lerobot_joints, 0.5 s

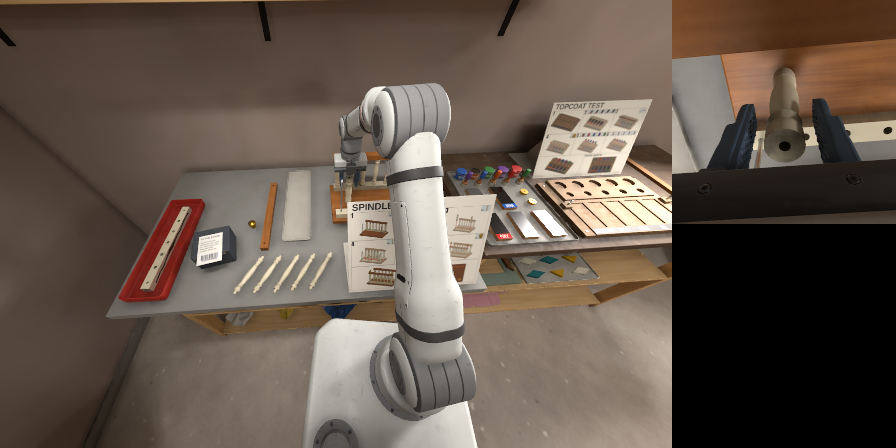R joints -15 40 85 0 55 6, 651 157 130, 0 0 -100, 15 -99 0, 44. Torso joints 482. Base. Camera -1 156 707, 62 5 -79, 8 -100 0
{"j1.pos": -14.9, "j2.pos": 40.0, "j3.pos": 84.9, "j4.pos": -0.1, "j5.pos": 54.9, "j6.pos": 6.5, "grip.pos": 40, "t1.pos": 481.9, "forward.pos": 0.0, "left.pos": 0.0, "turn_left.pos": 0.0}

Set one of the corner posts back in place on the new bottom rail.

{"j1.pos": -15.0, "j2.pos": 40.0, "j3.pos": 85.0, "j4.pos": -0.1, "j5.pos": 54.8, "j6.pos": 6.5, "grip.pos": 5, "t1.pos": 481.9, "forward.pos": 0.0, "left.pos": 0.0, "turn_left.pos": 0.0}
